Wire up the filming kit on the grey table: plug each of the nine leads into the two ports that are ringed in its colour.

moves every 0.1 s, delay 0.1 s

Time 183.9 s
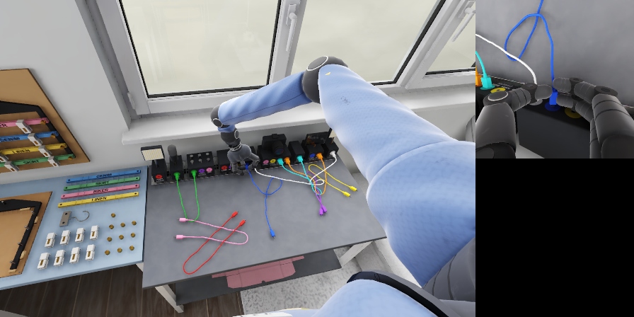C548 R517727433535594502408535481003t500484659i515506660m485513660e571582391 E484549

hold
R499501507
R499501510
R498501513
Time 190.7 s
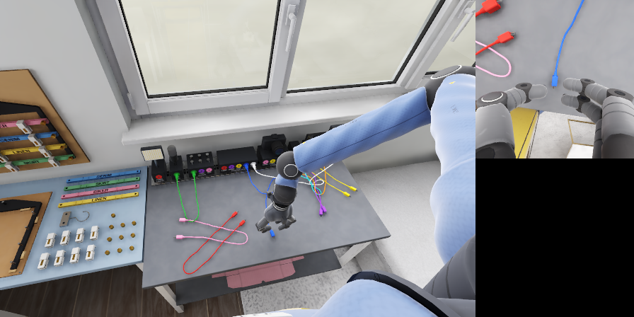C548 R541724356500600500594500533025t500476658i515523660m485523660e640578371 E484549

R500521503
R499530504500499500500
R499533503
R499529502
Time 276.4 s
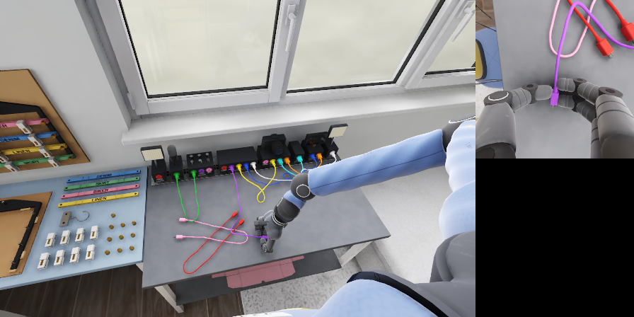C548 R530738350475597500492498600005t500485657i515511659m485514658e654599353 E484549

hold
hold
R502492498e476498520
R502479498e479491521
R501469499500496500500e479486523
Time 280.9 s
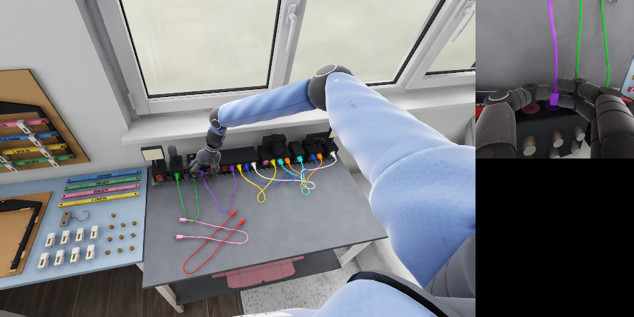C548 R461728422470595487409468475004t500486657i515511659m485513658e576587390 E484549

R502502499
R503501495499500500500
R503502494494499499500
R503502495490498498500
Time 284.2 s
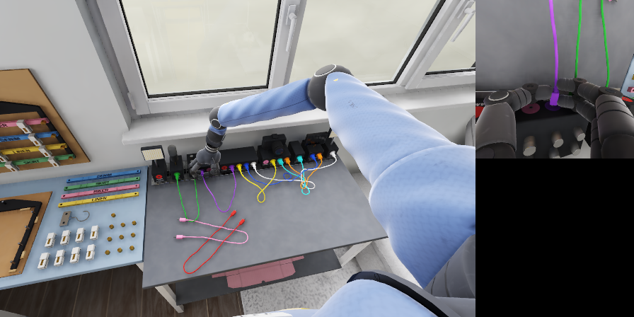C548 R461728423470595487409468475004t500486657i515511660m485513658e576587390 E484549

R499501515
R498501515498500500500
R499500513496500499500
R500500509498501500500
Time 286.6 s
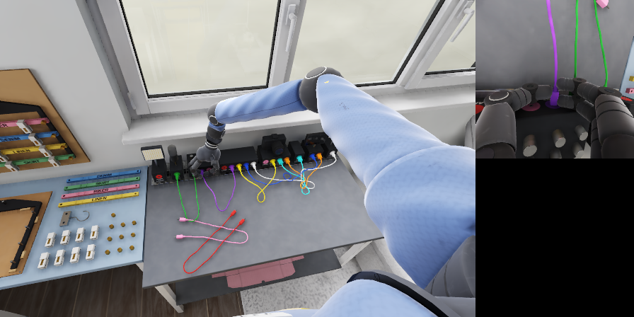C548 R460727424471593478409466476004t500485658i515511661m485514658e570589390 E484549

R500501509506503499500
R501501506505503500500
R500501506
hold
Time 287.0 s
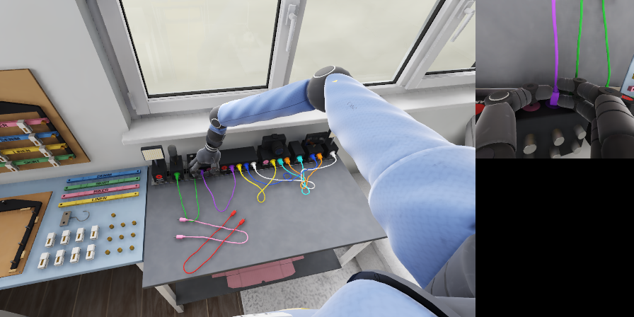C548 R461728424470594488409467475004t500486658i515511661m485514658e576588390 E484549

hold
R500500502
R501500499
Ri500482489m500484493e465495502
hold
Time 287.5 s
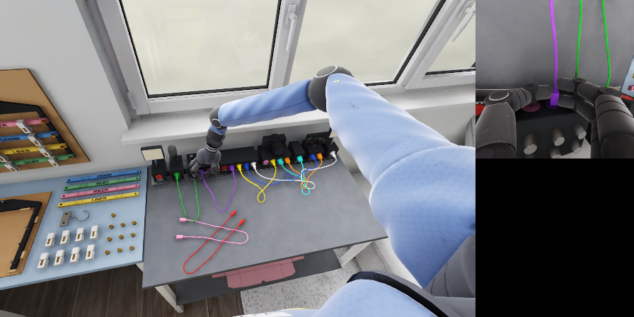C548 R461728423470594487409467475004t500486658i515511661m485514658e577588389 E484549

R501501499
hold
Ri500483489
R501501500t500513491i500489492m500490495
R501501502t500501498i500502497m500501500
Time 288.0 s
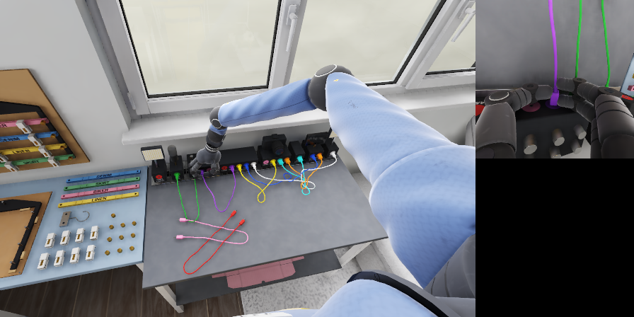C548 R461728423470594487409467476004t500486658i515511661m485514658e577587389 E484549

Rt500491500i500510499m500508502
R501501501t500490500i500511499m500509502
R501501500t500491501i500510501m500509503
R501500498t500497501i500504501m500508502
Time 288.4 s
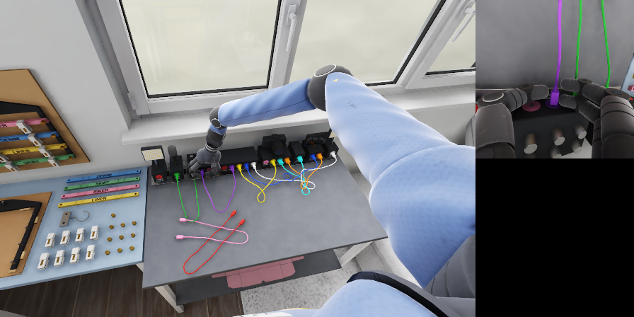C548 R461728423470594487409467476020t500477658i515520659m485519659e576587389 E484549

R503494490m500508502
R505487481t500501500
R507481473500502499500m500501501
R509479467501506498500m500497500e492484504
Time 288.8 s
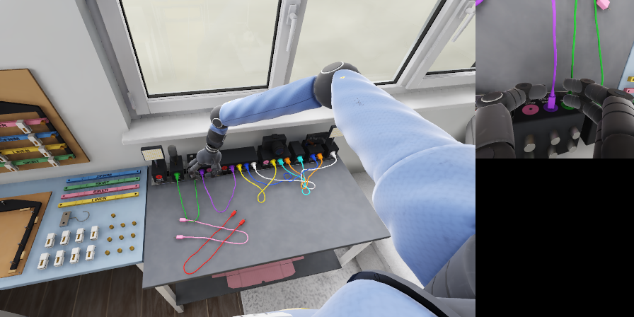C548 R462724418470595487408468476026t500476659i515523660m485526661e580585389 E484549

R517481461501512496500
R526484458501517494500
R534490457501521493500e498496501
R540496459501522492500e493497502
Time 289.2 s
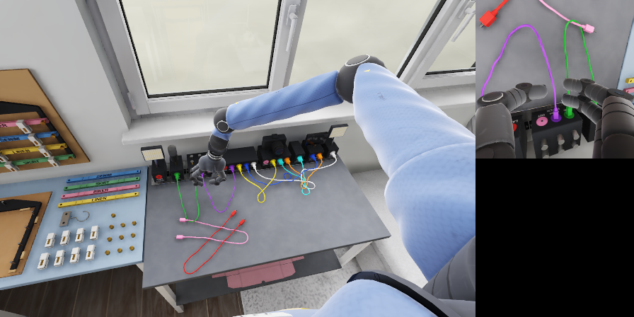C548 R470715402475597495404474494025t500476659i515523660m485523661e593581388 E484549

R543502461500522492500e489501502
R544506462499521492500e484503503
R545510462499522491500
R544514463498522491500
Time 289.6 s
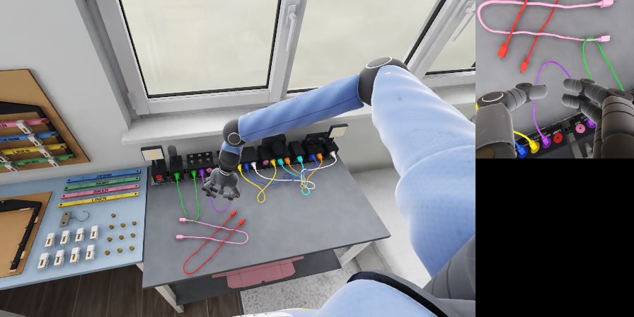C548 R487716385485599502404485525025t500476659i515523660m485523660e606581386 E484549

R541517465497521492500
R538518468497520493500e470511506
R533516473497517494500
R525513479497513495500
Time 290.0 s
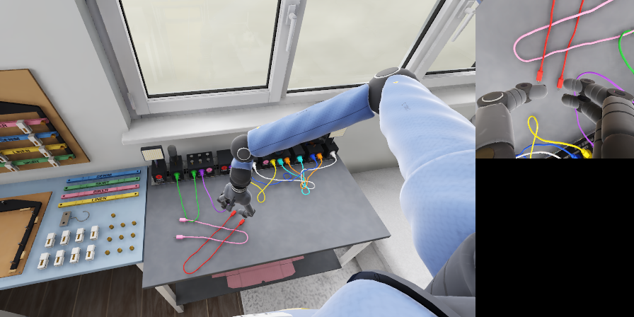C548 R504722371496600502415496553025t500476659i515523660m485523660e612586382 E484549

R514509488498507497500
R506504496
hold
hold
hold
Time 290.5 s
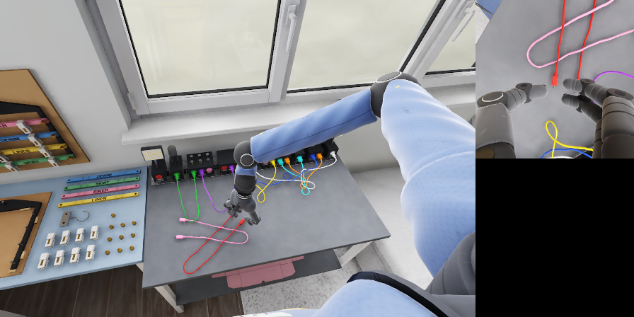C548 R509724367500600500420500561025t500476659i515523660m485523660e614588381 E484549

hold
R500513498
R499523496500501500500
R499529495
R499528496e454516509
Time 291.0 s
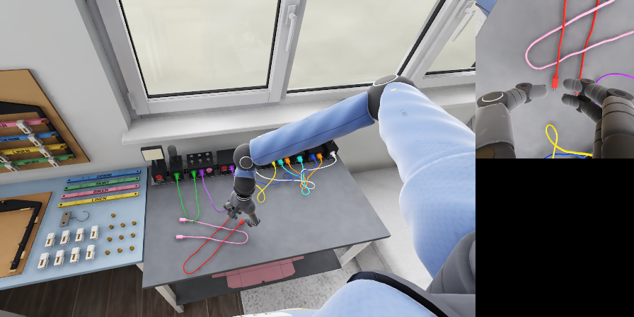C548 R508728366500600500421500561025t500476659i515523660m485523660e613591381 E484549

R500524497e457513509
R501517498e461509509
R503510498
R505505497
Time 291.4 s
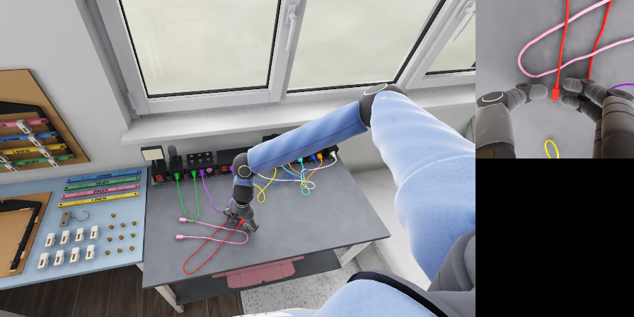C548 R508737365501600500421500561025t500476659i515523660m485523660e610596380 E484549

R506503496
R506503496
R504506497
R502508499
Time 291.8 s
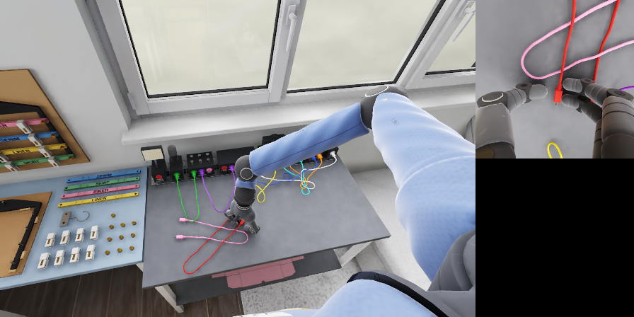C548 R510738364500600501421500561025t500476659i515523660m485523660e611597379 E484549

hold
hold
Rt500503500i500496500m500496500
Rt500504500
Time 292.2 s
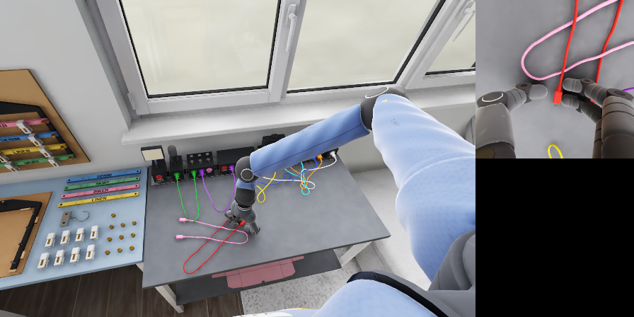C548 R510739364500600501421500561024t500476658i515522660m485522660e611597379 E484549

Ri500496500m500495500
Rt500503501i500496501m500496501
Rt500503501i500496501m500496501
Ri500496501m500496501
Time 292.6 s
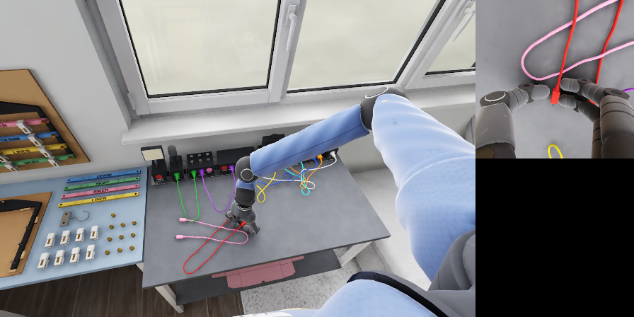C548 R510739364500600501421500561015t500480658i515517660m485517660e611597379 E484549

Rt500504500i500496500m500495500
Rt500504500i500495500m500495500
Rt500499500m500499500
Ri500495500m500501500
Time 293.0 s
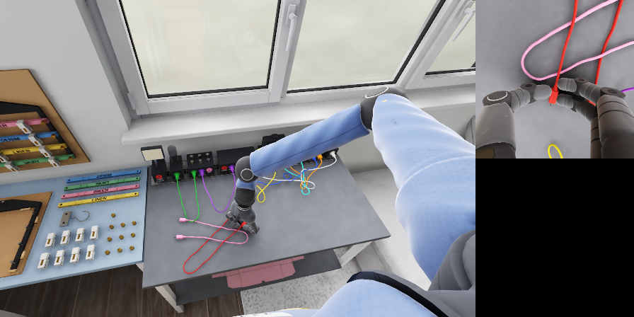C548 R510739364500600501421500561008t500483659i515513660m485513660e611597379 E484549

Ri500495500m500501500
Ri500495500
Rt500505498i500498499m500497499
Rt500513493i500492495m500490495
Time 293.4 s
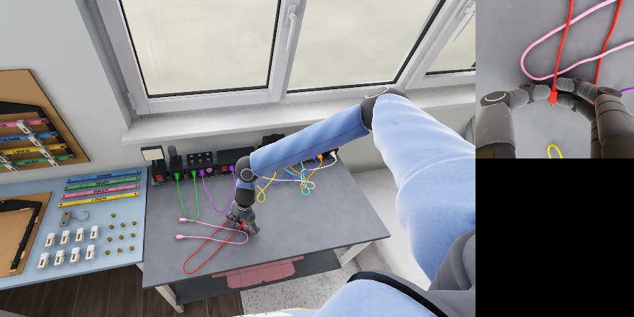C548 R510739364500600501421500561008t500481658i515510660m485514660e611597379 E484549

Rt500520489i500487492m500484492
Rt500520488i500485491m500483491
hold
Ri500484491
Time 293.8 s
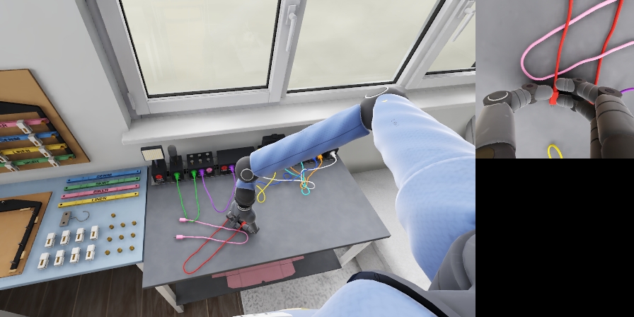C548 R510739364500600501421500561004t500485657i515510659m485513659e611597379 E484549

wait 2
R502491499
R502476499
R501459501500498501500e470475517
R498449499500495501500t500517490i500485492m500484492e468467520
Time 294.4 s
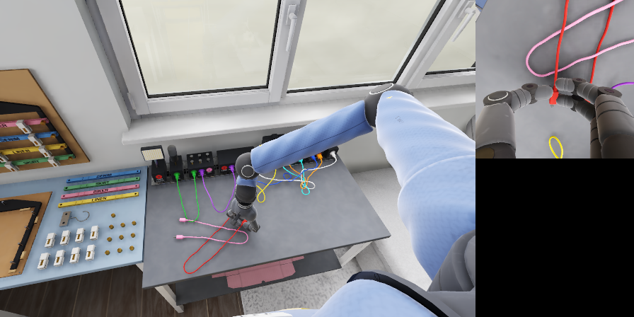C548 R510732363500600501421500561004t500485657i515510659m485513660e613595379 E484549

R490445498500492501500t500519488i500484490m500482490e460464523
R480449495499491501500e447470524
R465460492499491501500e428479526
R452471489499491501500e410488526
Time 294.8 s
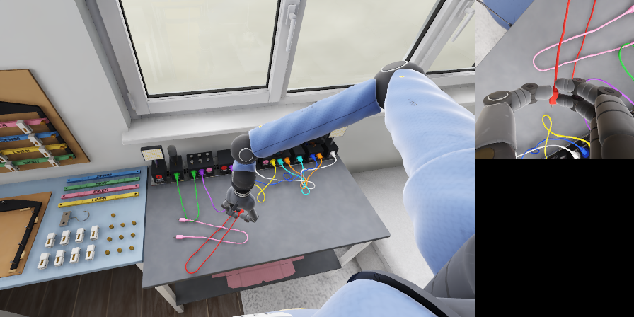C548 R504710362498600501415497552004t500485657i515510660m485513660e614582383 E484549

R444480486500491502500e401491525
R443485485500491502500e398493521
R443489485500491502500t500516491i500486492m500484492e395496516
R443490485500491502500t500513493i500488494m500487494e395498511
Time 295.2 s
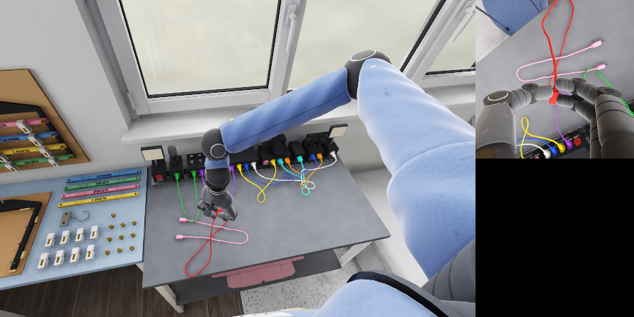C548 R481701356495600501409495541004t500485657i515510660m485513660e595578389 E484549

R443493484500491502500m500487493e395500506
R442496483500491502500i500488493m500486493e395503501
R443502482500491502500e396506496
R444505481500491502500e399506492
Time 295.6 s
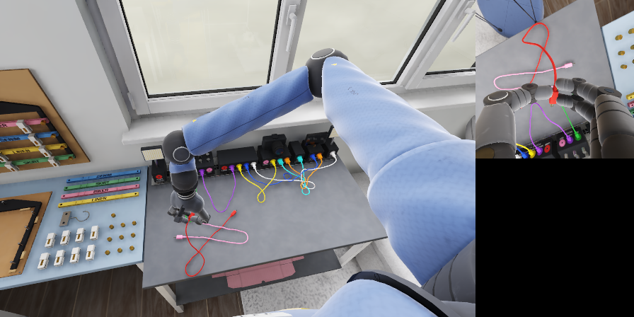C548 R456698349493600500404494529004t500485658i515510660m485513660e571578392 E484549

R444506481500491503500e399505487
R444506481500491503500t500514492
R443507481500491503500
R445508485500491502500t500516491i500486492m500485492
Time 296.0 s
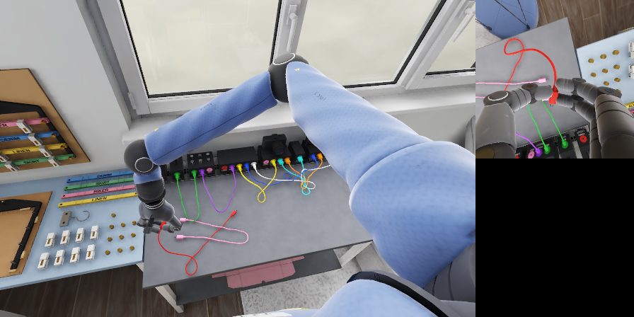C548 R432700340491600499402491516004t500485658i515510660m485513661e547580390 E484549

R449511500500491502500t500518489i500484490m500483490e414507474
R457514519499491503500t500520487i500483489m500481489e429503477
R477515541499491503500
R497515555500491503500
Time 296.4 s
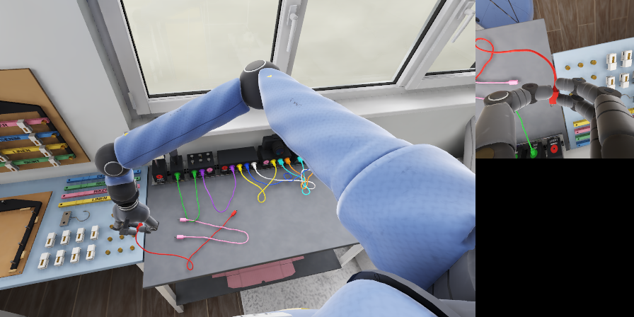C548 R412704343489599496401489503003t500486657i515510660m485513660e530582386 E484549

R509516563500492503500
R511516563500492502500e475500492
R509516562499491502500e469498491
R507515561500491502500e463501489
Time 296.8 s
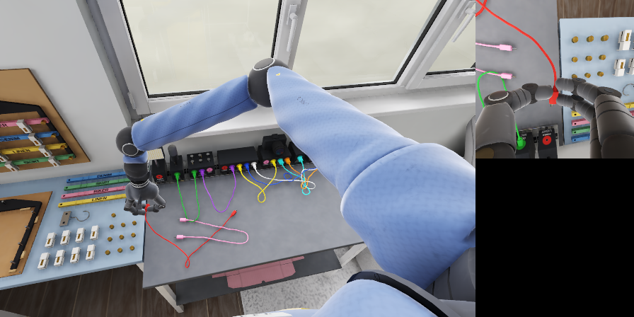C548 R413710367487599494401486491003t500486657i515510660m485513660e535582387 E484549

R507519561500491502500e459506487
R505521558500492502500e452509484
R502524551500493502500e445513481
R499523543500495502500e441515478
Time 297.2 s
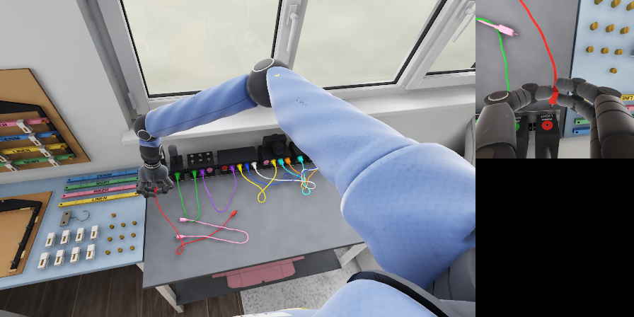C548 R415718392485599491404484479003t500486657i515510660m485513660e535582387 E484549

R497521530500497501500
R498516521
R499510510
R502505504t500516490i500485491m500484491
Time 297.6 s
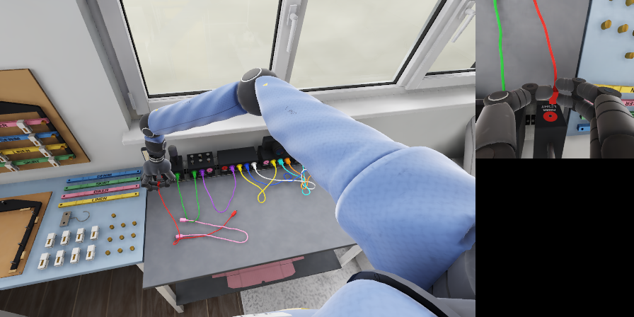C548 R413725403485598490405483475003t500486657i515510660m485513660e529586384 E484549

Rt500514492i500487493m500486493
R503502500501500500500
hold
hold
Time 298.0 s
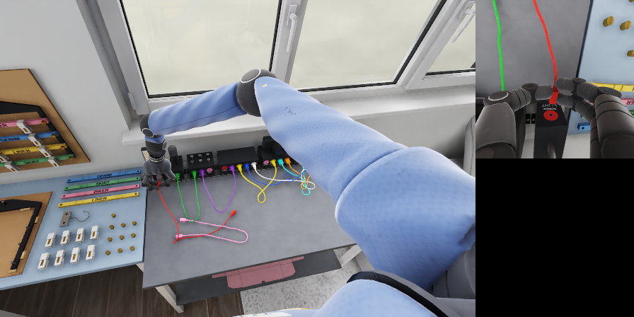C548 R413725404484598491405483475004t500485658i515510660m485513661e528587384 E484549

hold
hold
hold
R502503504
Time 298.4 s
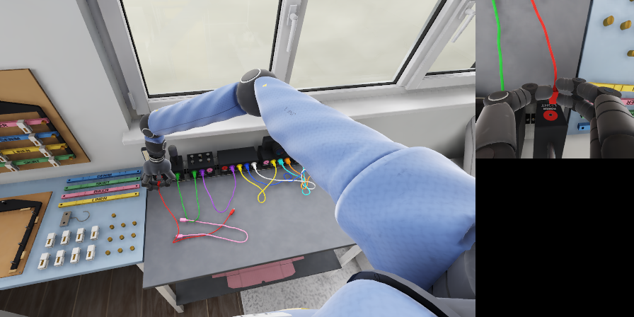C548 R413725404485598491405483475004t500485658i515510660m485513661e528587384 E484549

R500504509500499500500
R499505511
R499505510500499500500
R500505509
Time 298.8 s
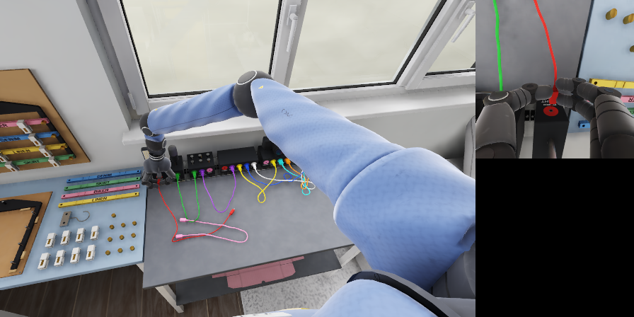C548 R412726407484598490405483475004t500485658i515510660m485513661e526588383 E484549

R501504507
R502504505
R503504505
R502504504i500486492m500485492
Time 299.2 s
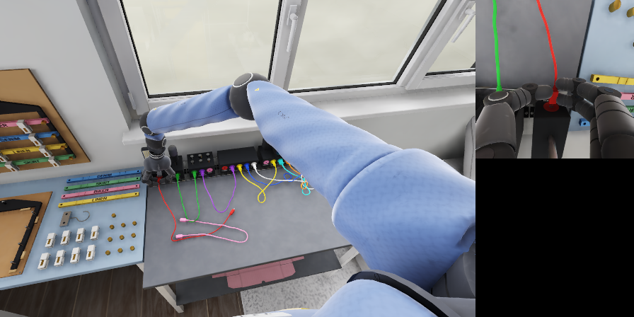C548 R412727410484598490405482474004t500485658i515510661m485513661e524589382 E484549

R502503504t500517490i500484491m500483491
R502503505t500519488i500483489m500482489
R503502506i500482489m500481489
R503502505
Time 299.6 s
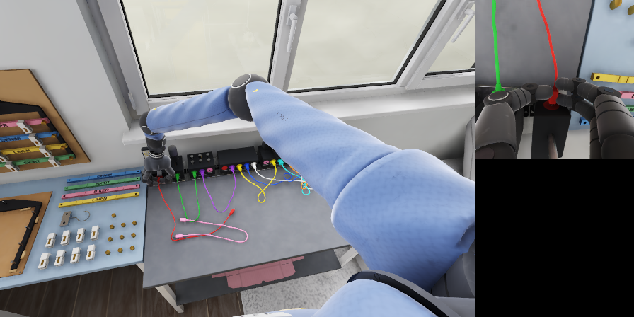C548 R411727411484598490405482474003t500486657i515510661m485513661e523589382 E484549

hold
hold
hold
R502503507
R501503510
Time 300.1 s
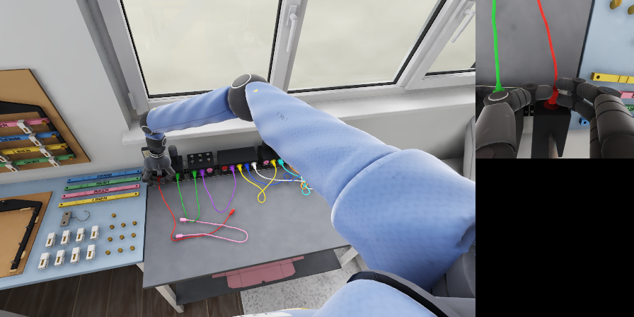C548 R411727412484598491405482474003t500486657i515510661m485513661e523589382 E484549

R501502512
R501502511
R502502512498500499500
R502502511497500498500
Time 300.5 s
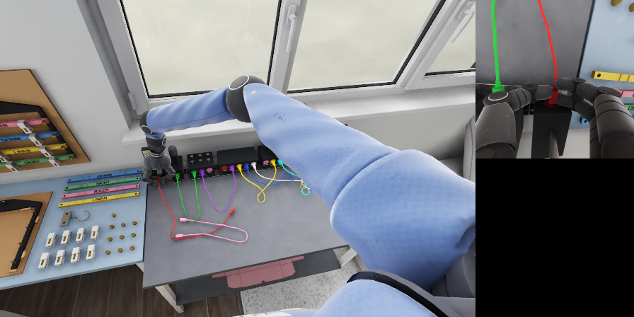C548 R411728413484598490405482474003t500485658i515510661m485512661e521590382 E484549

R502502507499500499500
R501503502501499500500t500521487m500480488
hold
R502502503500500500500
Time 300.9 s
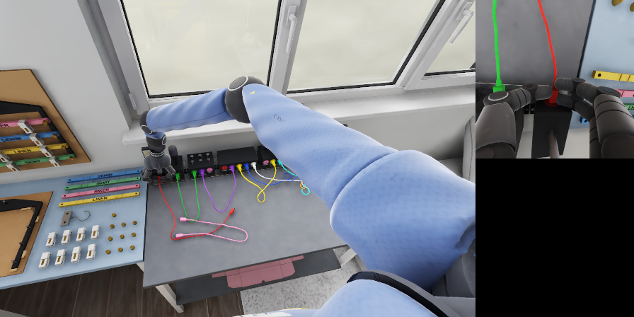C548 R411728415485598491405483474003t500485658i515509660m485512662e521590382 E484549

hold
R502502504
hold
R502502502
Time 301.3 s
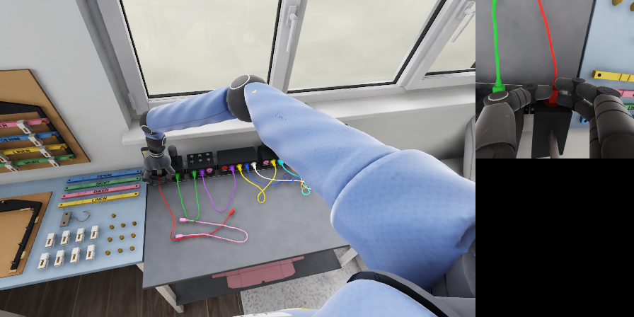C548 R411728413484598491405483474003t500485658i515509660m485512661e522589381 E484549

R503502499
hold
hold
Rt500519488i500484491m500482489
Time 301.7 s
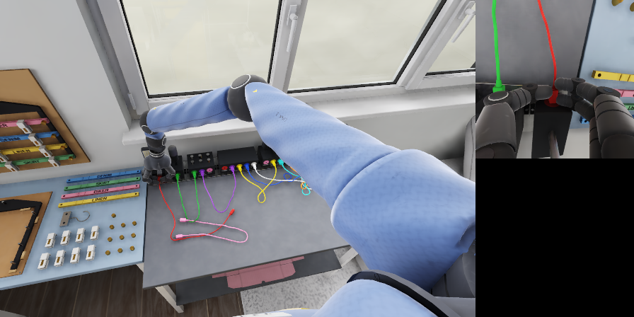C548 R411727412484598491405483474003t500485658i515509660m485512661e522589381 E484549

Rt500521487i500483490m500481488
hold
R502502500t500514491i500490493m500487491
R502502501t500501497i500503498m500500496
Rt500492500i500512500m500509498
Rt500491501i500514501m500510499
Rt500491502m500510500
